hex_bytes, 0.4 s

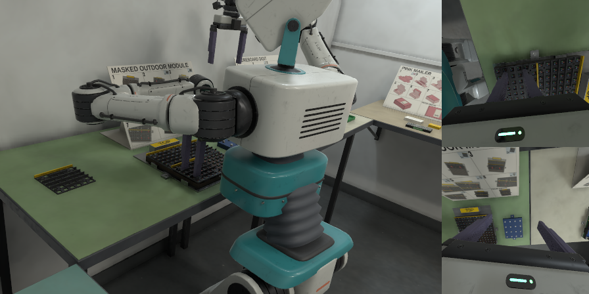R 48 239 1481, 0 100 0, 80 0 60, 128. L -27 508 1036, 0 100 0, -77 0 64, 41. Base. Camera 551, 5 38 92, 99 -13 0

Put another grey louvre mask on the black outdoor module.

8008008008008008000007F9807833800800800902800800800
